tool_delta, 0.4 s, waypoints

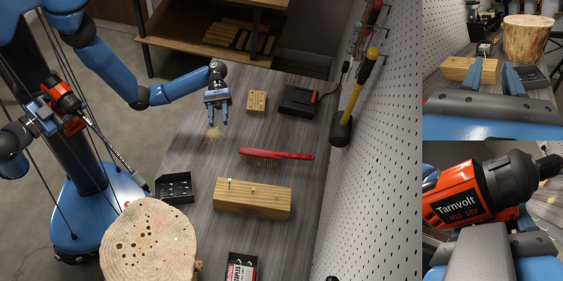R -403 763 725, 65 0 76, 64 55 -54, 65. L 8 993 817, 0 13 -99, -97 23 3, 38. Base. Camera 1214, -1 80 60, 100 2 0

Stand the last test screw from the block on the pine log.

R501498500500499499498 L424447398530468474501 B500500500
